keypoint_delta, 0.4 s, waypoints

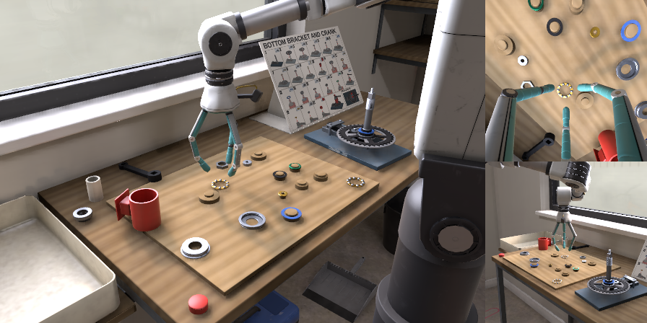R -47 465 873, 1 100 0, -40 0 -92, 56, tips 0 -34 199, 30 17 199, -29 17 200. Base. Camera 532, 0 46 89, 100 0 0

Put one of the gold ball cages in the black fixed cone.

R497546502498499501498499501t500500500i500500500m500500500 B500500500
